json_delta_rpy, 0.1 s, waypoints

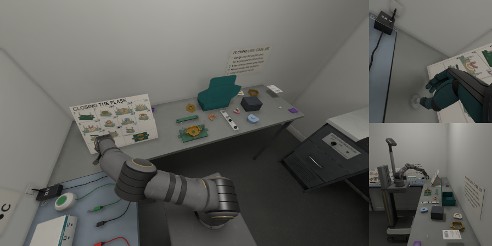R 473 453 60, 0 0 -100, 72 70 0, 21, tips 12 23 104, 17 56 105, 4 56 105. Base. Camera 14 135 705, 63 -21 -74, -32 -95 0

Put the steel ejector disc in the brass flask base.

{"arm": {"position": {"x": 3.4, "y": -5.3, "z": -38.0}, "rotation": {"roll": 0.0, "pitch": -0.1, "yaw": 0.8}, "grip": 0.25, "thumb": {"thumb_x": -0.2, "thumb_y": 0.4, "thumb_z": 0.3}, "index": {"index_x": -0.1, "index_y": 0.4, "index_z": 0.3}, "middle": {"middle_x": 0.0, "middle_y": -0.4, "middle_z": 0.1}}, "base": {"forward": -0.2, "left": 0.5, "turn_left": 0.0}}
